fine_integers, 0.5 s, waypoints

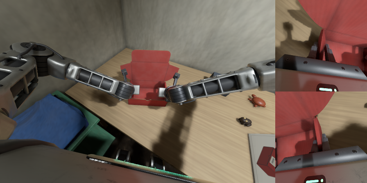R 483 -86 29, 64 7 -77, 10 -99 -1, 9. L 465 117 41, 67 6 -74, 10 -99 1, 24. Base. Head 10 52. Camera 113 13 476, 61 11 -79, 18 -98 0
48314,-8619,2939,-29099,-1484,-10608,880,46481,11709,4082,-29063,-1537,-11175,2440,0,0,0,1798,9058

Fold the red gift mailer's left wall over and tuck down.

48318,-8911,2119,-28991,-1457,-11129,0,46707,12238,3283,-28987,-1696,-11053,0,-31,-8,3,1805,9059
